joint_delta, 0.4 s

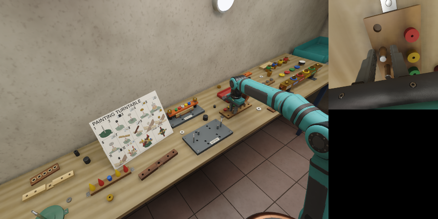R joints -33 14 91 0 75 72, 673 398 37, 0 0 -100, 63 78 0, 26. Base. Camera -304 449 840, 70 33 -64, 35 -93 -11

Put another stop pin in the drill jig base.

R499500500500501501474
